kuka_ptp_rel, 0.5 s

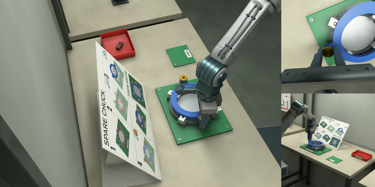R joints 10 37 39 94 -26 58 -139, 574 158 81, 0 0 -100, -6 -100 0, 28. Torso joints 481. Base. Camera 781 741 938, 0 -64 -77, -100 8 -6

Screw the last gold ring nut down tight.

PTP_REL {A1 -9.09, A2 -2.85, A3 -13.50, A4 -0.28, A5 9.58, A6 -2.13, A7 50.97}
GRIP(0.0)
